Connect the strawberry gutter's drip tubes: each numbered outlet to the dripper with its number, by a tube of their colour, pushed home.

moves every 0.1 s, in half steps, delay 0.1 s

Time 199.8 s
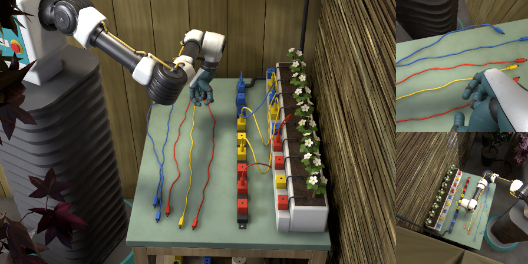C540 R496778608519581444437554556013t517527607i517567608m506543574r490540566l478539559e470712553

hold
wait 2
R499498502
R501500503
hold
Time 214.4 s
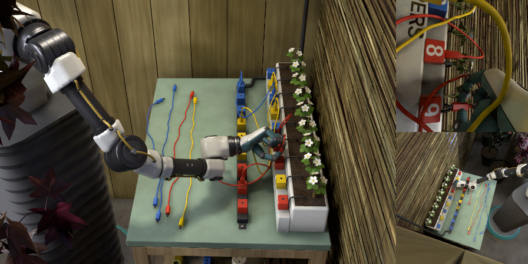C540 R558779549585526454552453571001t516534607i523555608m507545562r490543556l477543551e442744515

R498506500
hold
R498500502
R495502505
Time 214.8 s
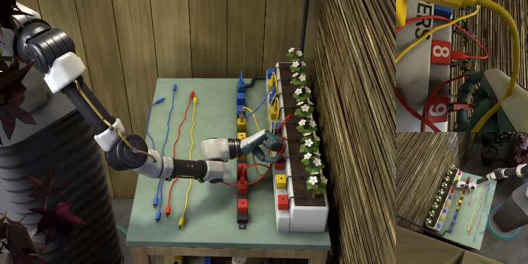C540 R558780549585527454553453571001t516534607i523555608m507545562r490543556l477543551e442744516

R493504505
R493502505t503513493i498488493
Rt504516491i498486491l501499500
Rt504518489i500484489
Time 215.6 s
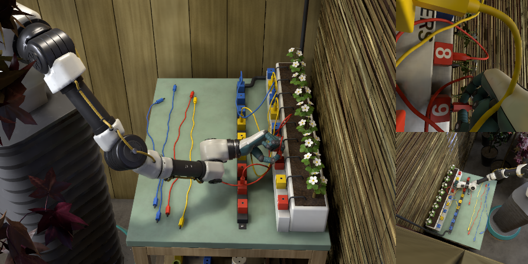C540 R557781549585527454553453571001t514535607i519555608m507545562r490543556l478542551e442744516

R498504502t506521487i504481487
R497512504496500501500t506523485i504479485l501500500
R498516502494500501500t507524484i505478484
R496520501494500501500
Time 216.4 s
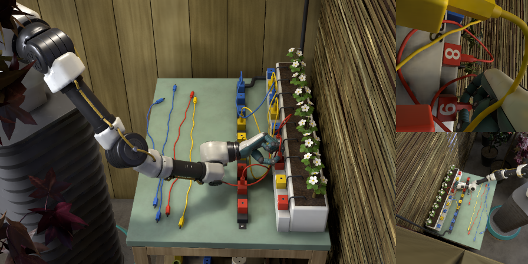C540 R557784549585524453552456573000t512536606i519556608m507545562r490543555l478542550e443745519

hold
hold
R496508499498500502500t508520487i504480486m500499501r500500501l500499501
R496504499t507509494i502491493m500499505r500497503
R496498501t505497500i499505499m500499507r500496506l501497505
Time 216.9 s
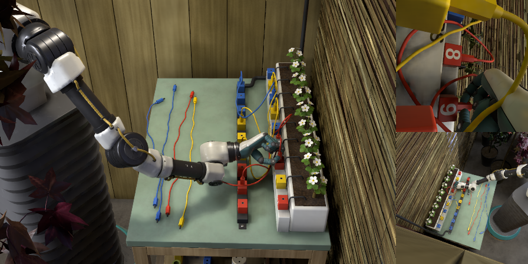C540 R557784550585524453552456573000t512536606i519556608m507545563r490543556l478542551e443745519

R493494505t505491502i499510500m500498508r500498509l501498508
R479486512t505490503i499510500m500500504
R463472521500500500500t504491502i499508500m500500502
R449456528509502506500t502497499i499505500m500501503
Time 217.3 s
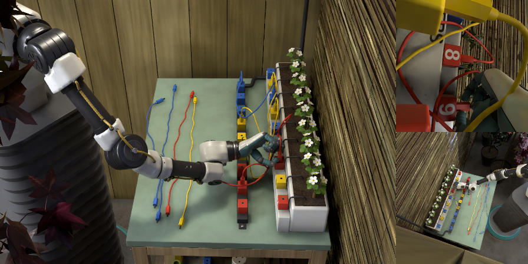C540 R555783551585524453553457573013t517527608i518566607m507543571r490540565l479539559e440746516

R442444533518504514500t500501499r500500501
R440438533528508522500t499502499
R440436533534508525500i500502501l500499501
R435436538541508531500
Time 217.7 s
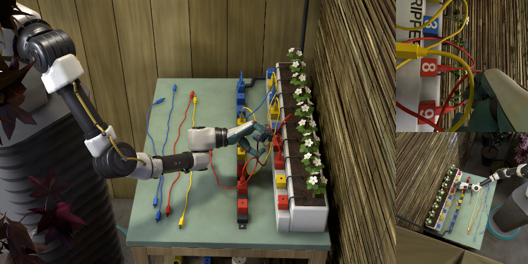C540 R544774555579541455561454565014t518526607i517566607m507544574r490540566l479540559e432747509

R422442543546508534500
R412462543549510539500i500499500
R410478543549512541500i500497500
R410496543549512541500
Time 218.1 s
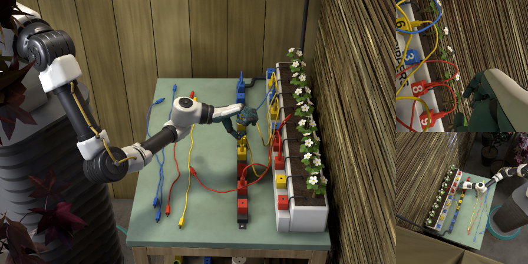C540 R528766564564571469575453546015t518527606i517568608m507544574r490540566l479539560e427747506

R410512543549510541500
R414532542551510541500
R422548541551510541500
R437566536551512541500
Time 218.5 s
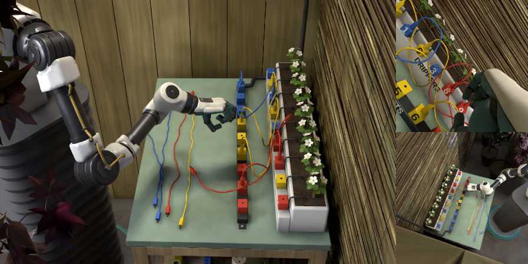C540 R510771573539592494590464525014t518527606i517567608m507544574r490540566l479539560e420751507

R455582530549510541500
R477592522549510541500
R495598513549510541500
R509584508544510535500
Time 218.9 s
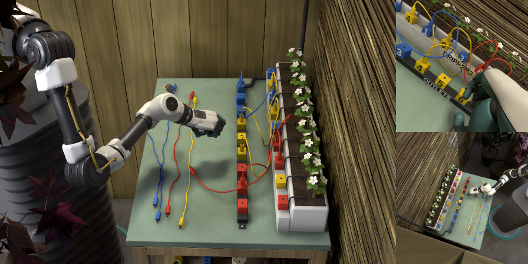C540 R501788580513596525598485509014t518527606i517567608m507544574r490540566l479539560e417750504

R512562502532508525500
R510536502520504514500
hold
hold
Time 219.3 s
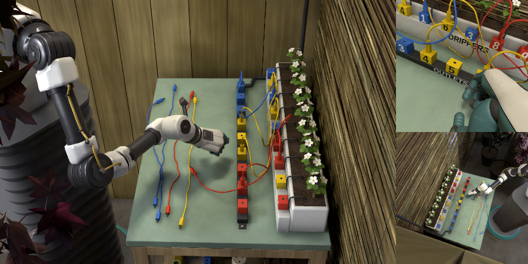C540 R502800581499590543600500503014t518527606i517567608m507544574r490540566l479539560e420748503

hold
hold
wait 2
R499500504
hold
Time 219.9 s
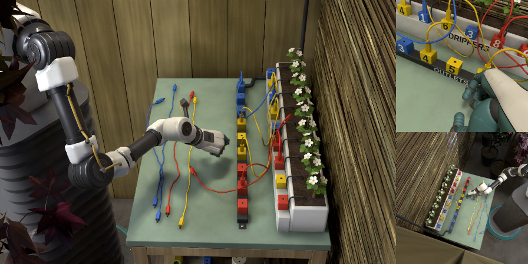C540 R502800581499590543600499503014t518527606i517567608m507544574r490540566l479539560e420748503

R499500504
hold
hold
hold
R494484499496496499500
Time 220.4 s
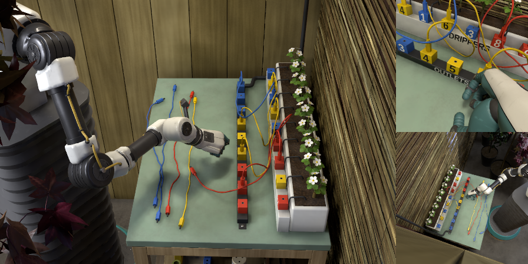C540 R502800581499590543600499503014t518527606i517567608m507544574r490540566l479539560e420749504

R487466493493492496500
R472450478487486493500
R455446460481480492500
R438462442479476494500
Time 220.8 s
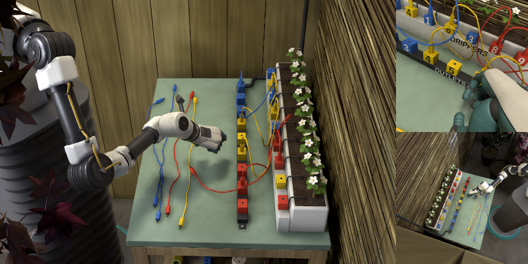C540 R498792576499593536599496512014t518527606i517567608m507544574r490540566l479539560e422741494

R430486431478472496500
R443516429480468500500
R466534436483468503500
R493536454487474503500
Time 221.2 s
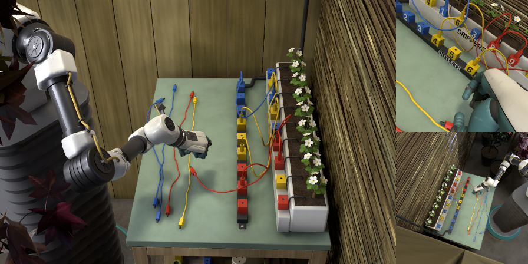C540 R486794562495597522595498532014t518527606i517567608m507544574r490540566l479539560e429719477

R510528473491482502500
R510514490
R504504499
hold
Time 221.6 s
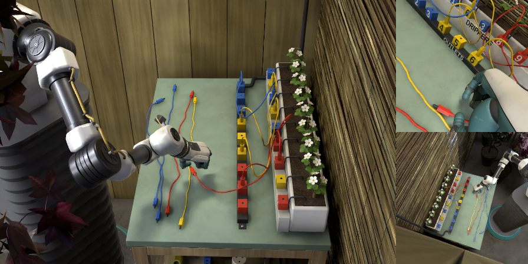C540 R488798557492598518592500540014t518527606i517567608m507544574r490540566l479539560e432715477

hold
R499510506498500500500
R498524510
R494542517
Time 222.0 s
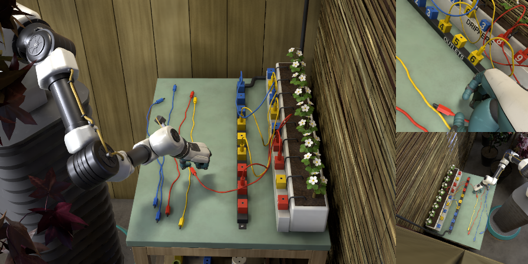C540 R488800558492598517592500540014t518527606i517567608m507544574r490540566l479539560e427721478

R494550519
R498548518
R505534515
R510520510
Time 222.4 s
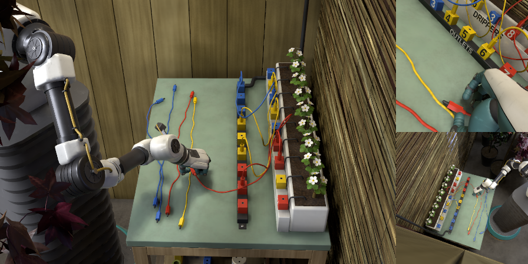C540 R487809561492598517592500540014t518527606i517567608m507544574r490540566l479539560e417736486

R509514508
R505510505
R503506505
Rt500501500
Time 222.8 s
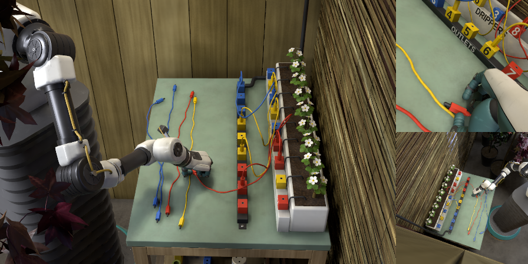C540 R489812562492598518592500540015t517526606i517567608m507544574r490540566l479539560e417739489

hold
Rt500502500
hold
hold
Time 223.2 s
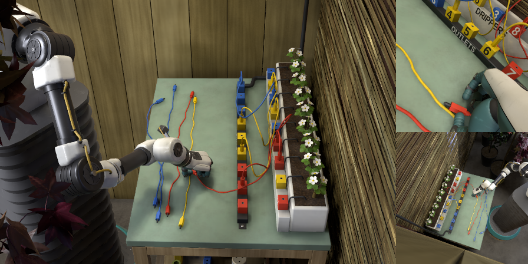C540 R489812562492598517592500540014t517527606i517567608m507544574r490540566l479539560e417739489

hold
Rt500500501i501495500
hold
Ri501495499
Ri501495500
Ri500495500
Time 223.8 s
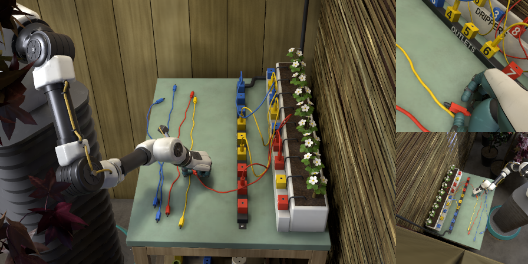C540 R489812562492598517592500540011t517527606i518561608m507544574r490540566l479539560e417739489

Ri500495500
Ri500495500
Ri501495500
Ri501495500
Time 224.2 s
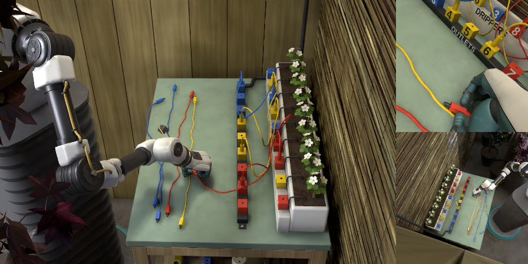C540 R489812562492598517592500540008t517527607i519555608m507544574r490540566l479539560e417739489

Ri501495499
Ri501495499
Rt500505498i500496497r500500499l500501499
Rt500507498i500496497m500500498r500500498l500501498
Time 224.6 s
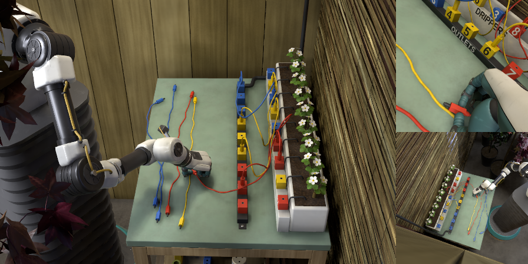C540 R489812562492598517592500540006t518526607i520551608m507544574r490540566l479539560e417739489

R500498502i501495496r500500497
R500490500t500506498i502493496m500499497l501500498
R502478500t500506497i502491495r500501498
R503460496t500507496i501490494m500500498r500501498l500500498
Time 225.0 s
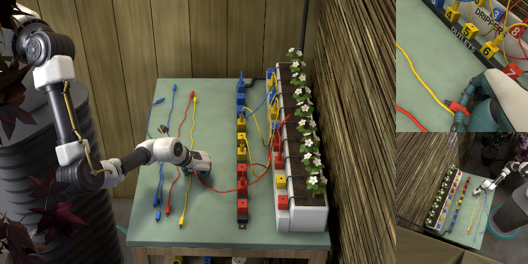C540 R489811562492598517592500540003t518531608i522553609m507544571r490540563l479539557e418737488

R504444493
R504444489t500507494i501488492m500500499
R504454493t500508494m500500499r500500499
R502470498i503487491m500500498l501501499
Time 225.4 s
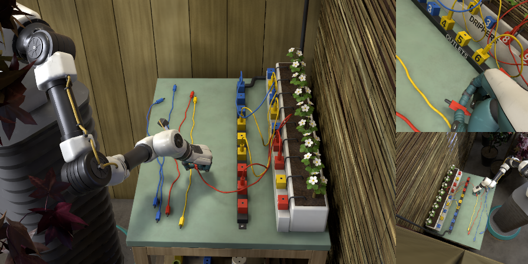C540 R490801560493598517592500540002t519532608i519553610m507544569r490541562l478540556e427724480

R500486502t500509494i502486491r500500499
hold
Rt500510493i503485490m500500499r500501499l500500499
hold
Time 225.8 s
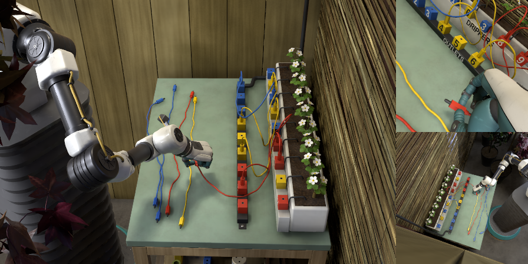C540 R490799559493598517592500540002t519532608i519553610m507544568r490541561l479540555e429721479

Rt500511492i503484489r500501498l500500499
hold
R499506504t501512492i504483488m500501499
R498516508t501513491i504483487l500500499
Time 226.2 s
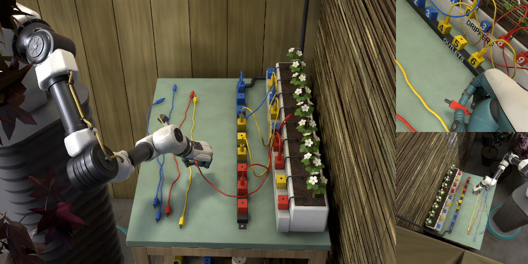C540 R490799559493598517592500540002t519532608i519553610m507544567r490542559l479540554e429722479

R496532509
R495544513t500514490i504482486m500500499r500500499
R493548513
R496540511t500515489i504481485m500500499l500501499
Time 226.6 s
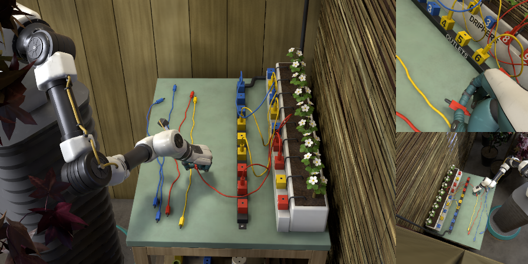C540 R489806561492598518592500540002t519532608i519553610m507545566r490542558l478540553e420735486

R497528505
R500514502t500516489i504480484m500500499r499501499
R500504502t501517488i505479483m500500499
hold
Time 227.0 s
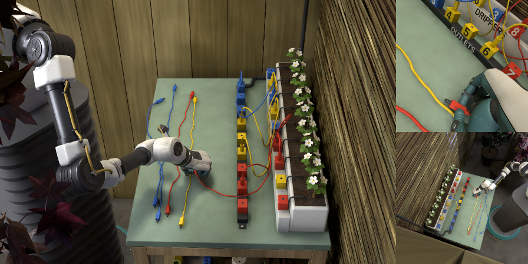C540 R489811562493598517592500540002t519532608i519553610m507545565r490543557l478541552e417738489

R500500502
Rm500500499r500500499l500500499
Rt500516490i504481486
Rt500518488i505479484
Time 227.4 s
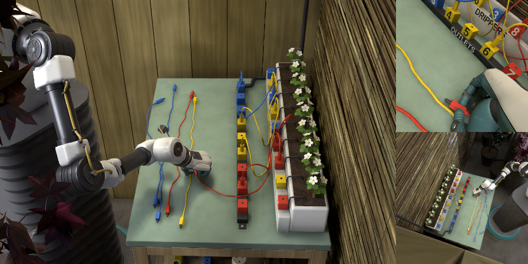C540 R489811562493598518592500540002t519532608i519553609m507545564r490543557l478541551e417738489

Ri505480485
Rt500512492i503490491m500499503r500500502l501499502
Rt499502497i500504497m499499507r500499504l501499503
Rt498497499i499511498m499499509r500498505l501498507
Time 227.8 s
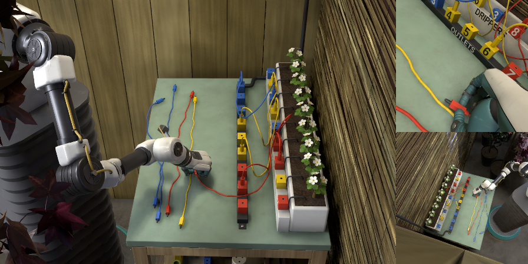C540 R489812562493598517592500540002t519533608i519554609m507544565r490542558l478541552e417739489

Rt498495500i499511499l500499504
Rt499495500m500500504r500500502
Rt500498500i500502501r500500502l500500502
hold
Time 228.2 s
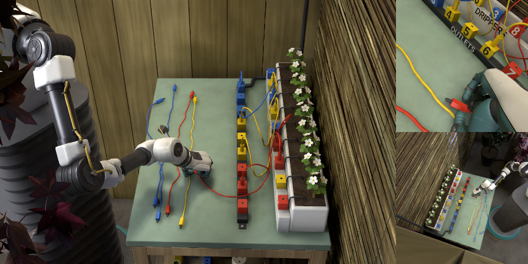C540 R489812562493598517592500540012t517528606i518566607m506543574r490541562l478539557e417739489

Ri500499500r500500502
Rt500501500r500500502l501500501
hold
hold
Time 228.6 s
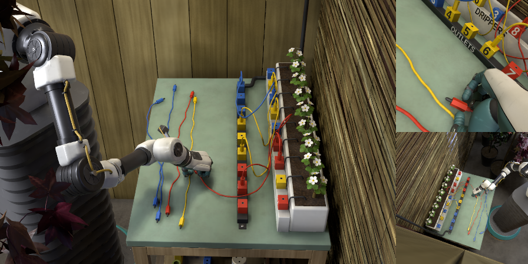C540 R489812562493598517592500540011t517529607i518565608m506543574r490541565l478539559e417739489

Rr500499501
Rt500505500i500495500
hold
Ri500495500
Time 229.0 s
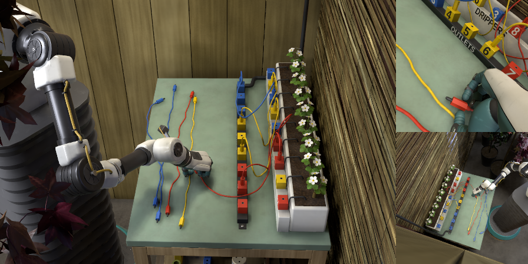C540 R489812562493598517592500540007t517531607i518563608m506543574r490540566l479539559e417739489

Ri501495500
Rt500501500i501495500
Rt500498500i500499500
Rt501507495i501492495m500500499r500501498l500500499
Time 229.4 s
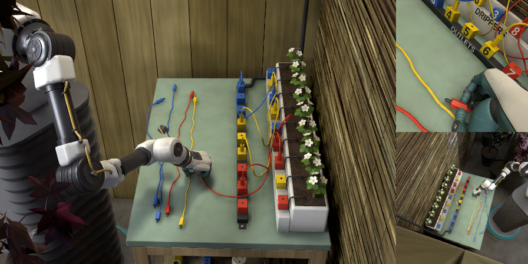C540 R489812562493598517592500540003t517533607i519558608m506543574r490540566l479539559e417739489

Rt502517490i503485490m500500497r500500497l500500497
Rt503522486i504481486m500500497r500500497l501500497
R500494502i504482487m500500497r500500497
R500488502t502522486i504480487m500500497r500500497l501501498
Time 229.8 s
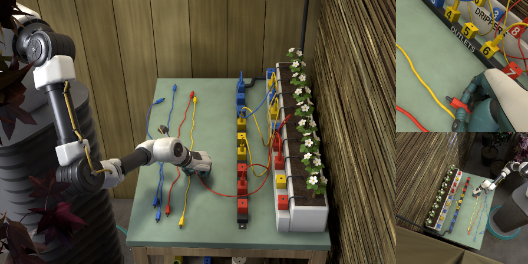C540 R489812562493598517592500540000t518535606i519557607m506543571r490540563l479539557e417738489

R500476502m500500497r500500497l501500498
R502466500m500500497r500500497l500500498
R505452495i504480486m500500497r500501497l500500498
R506444489
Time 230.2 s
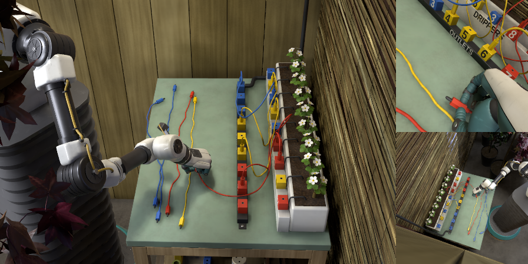C540 R489807561493598517592500540000t518535606i519557608m506543567r490540559l479540554e421733484

R504448491m500500497r500501498l500501498
R501464496
R500482502
Rm500501499r500501499l500501499
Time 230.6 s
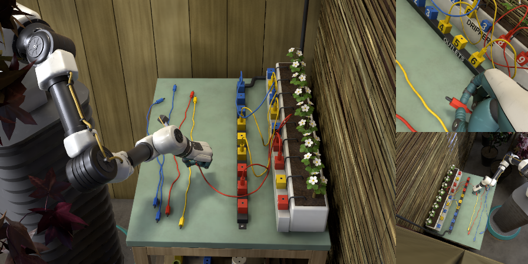C540 R490798559493598517592500540000t518535607i519557608m506543564r490541557l478541552e430721479

hold
hold
Rm500501499r499501499
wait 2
R503490495493498494500
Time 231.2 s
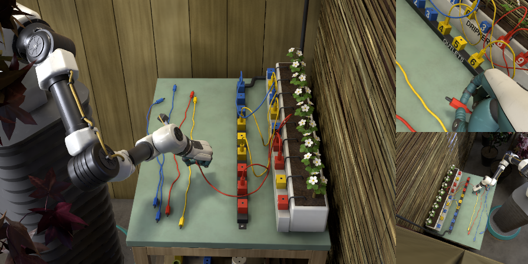C540 R490798560493598517592500540001t518535607i519557608m506545562r490543556l478542551e430721479

R507484485486498487500
R515476468474494476500
R521474455466492468500
R527474446459488461500
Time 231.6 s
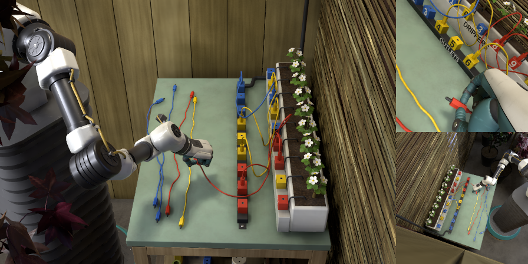C540 R492795554503600506590495542001t518535607i519557608m506545562r490543556l478542551e434713477

R530476441457486459500
R533478439457484459500
R535480440457482461500
R534484442459480463500
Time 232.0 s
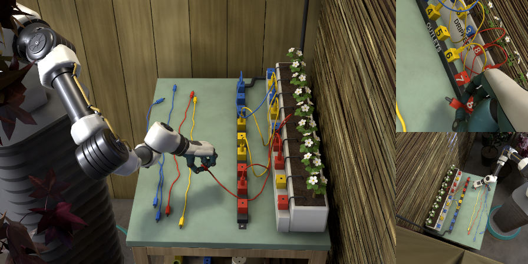C540 R500791541531593480583484554001t518535607i519557608m506545562r490543556l478542551e439705476

R536486442459478463500
R538488443459476463500
R541490441458474465500
R542490443458470467500
